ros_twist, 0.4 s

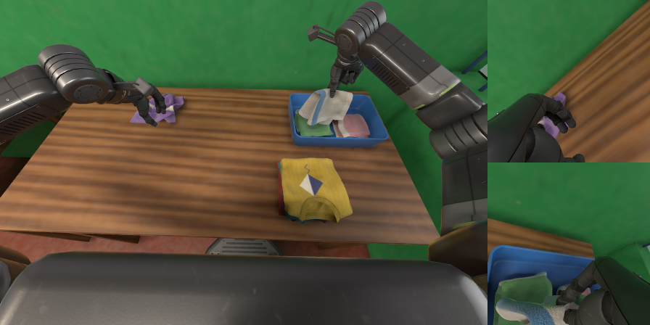R 585 -281 188, -12 0 -99, 82 -57 -9, 0, tips 5 35 123, 23 44 124, 7 53 127, -11 43 56, -22 42 51. L 455 273 190, 0 0 -100, -99 11 0, 37, tips 15 -21 124, 24 -73 125, 6 -73 125, -10 -40 66, -22 -39 60. Base. Camera 80 2 567, 50 1 -87, 2 -100 0

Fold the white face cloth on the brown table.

right_twist: {linear: {x: -0.031, y: 0.007, z: -0.068}, angular: {x: -0.02, y: 0.19, z: -0.16}}
right_gripper: {position: 0.000}
right_thumb: {thumb_x: 0.000, thumb_y: 0.000, thumb_z: 0.000}
right_index: {index_x: 0.000, index_y: 0.000, index_z: 0.000}
right_middle: {middle_x: 0.000, middle_y: 0.000, middle_z: 0.000}
right_ring: {ring_x: 0.000, ring_y: 0.000, ring_z: 0.000}
right_little: {little_x: 0.000, little_y: 0.000, little_z: 0.000}
left_twist: {linear: {x: 0.000, y: 0.000, z: 0.000}, angular: {x: 0.00, y: 0.00, z: 0.00}}
left_gripper: {position: 0.037}
left_thumb: {thumb_x: 0.000, thumb_y: 0.000, thumb_z: 0.000}
left_index: {index_x: 0.000, index_y: 0.000, index_z: 0.000}
left_middle: {middle_x: 0.000, middle_y: 0.000, middle_z: 0.000}
left_ring: {ring_x: 0.000, ring_y: 0.000, ring_z: 0.000}
left_little: {little_x: 0.000, little_y: 0.000, little_z: 0.000}
cmd_vel: {linear: {x: 0.000, y: 0.000}, angular: {z: 0.000}}
